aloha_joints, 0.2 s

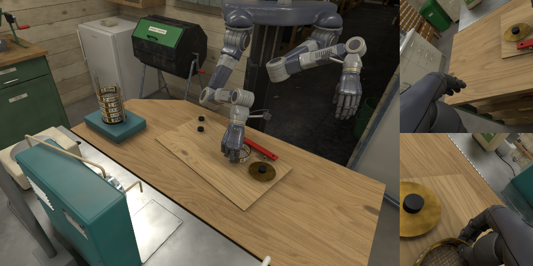R joints 41 37 -50 92 9 -85 34, 563 -277 913, 0 -1 -100, 93 -36 0, 0, tips 16 40 123, 23 52 125, 7 51 125, -10 40 63, -21 40 57. L joints -57 74 67 119 -48 -105 -63, 451 142 1068, 0 0 -100, -94 34 0, 96, tips 15 12 123, 21 -106 124, 4 -106 125, -13 -107 122, -28 -104 102. Torso joints 605. Base. Camera 1277 -480 1593, -79 7 -61, 7 100 2
[-0.989, 1.287, 1.166, 2.069, -0.841, -1.826, -1.100, 1.00, 0.015, 0.012, 0.123, 0.021, -0.106, 0.124, 0.004, -0.106, 0.125, -0.013, -0.107, 0.122, -0.028, -0.104, 0.102, 0.711, 0.651, -0.872, 1.606, 0.150, -1.475, 0.593, 0.00, 0.016, 0.040, 0.123, 0.023, 0.052, 0.125, 0.007, 0.051, 0.125, -0.010, 0.040, 0.063, -0.021, 0.040, 0.057, 0.605, 0.000, 0.000, 0.000]

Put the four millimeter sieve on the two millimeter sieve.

[-0.989, 1.286, 1.166, 2.069, -0.841, -1.826, -1.101, 1.00, 0.015, 0.012, 0.123, 0.021, -0.106, 0.124, 0.004, -0.106, 0.125, -0.013, -0.107, 0.122, -0.028, -0.104, 0.102, 0.711, 0.652, -0.871, 1.608, 0.150, -1.478, 0.594, 0.00, 0.020, 0.073, 0.105, 0.019, 0.036, 0.117, 0.005, 0.033, 0.114, -0.010, 0.040, 0.061, -0.021, 0.040, 0.055, 0.605, 0.000, 0.000, 0.000]
